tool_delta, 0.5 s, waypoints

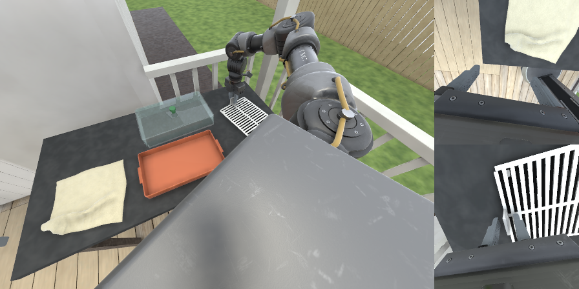R 92 571 675, 0 100 0, 62 0 -79, 30. L -574 414 -27, 0 100 0, 96 0 28, 110. Base. Camera 615, 0 84 54, 100 0 0

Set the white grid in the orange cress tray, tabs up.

R500500500500499500470 L501499501
